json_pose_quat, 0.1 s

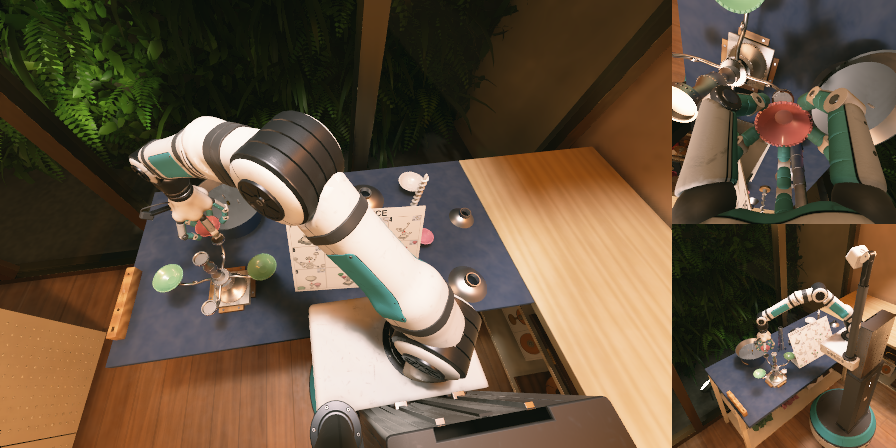R 448 489 255, 0 -1 -100, 82 -57 0, 62, tips 0 -40 146, 37 -12 146, 22 31 146, -23 32 146, -38 -13 146. Base. Camera 9 180 896, 52 -8 -85, -14 -99 0
{"arm": {"position": [0.448, 0.489, 0.255], "rotation": [0.002, 0.887, 0.462, -0.003], "gripper": 0.062, "thumb": [0.000, -0.040, 0.146], "index": [0.037, -0.012, 0.146], "middle": [0.022, 0.031, 0.146], "ring": [-0.023, 0.032, 0.146], "little": [-0.038, -0.013, 0.146]}, "base": [0.000, 0.000, 0.000]}

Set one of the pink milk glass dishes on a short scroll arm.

{"arm": {"rotation": [-0.001, 0.887, 0.462, -0.001], "gripper": 0.047, "thumb": [0.000, -0.038, 0.145], "index": [0.034, -0.011, 0.146], "middle": [0.021, 0.029, 0.146], "ring": [-0.021, 0.029, 0.145], "little": [-0.035, -0.012, 0.145]}}
